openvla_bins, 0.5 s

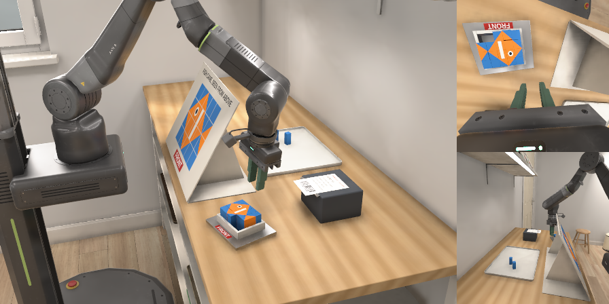R 69 73 1161, -6 82 57, -52 -52 68, 26. Base. Camera 650, -3 -90 -43

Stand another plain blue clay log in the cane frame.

172 84 214 128 128 128 61 128 128 128
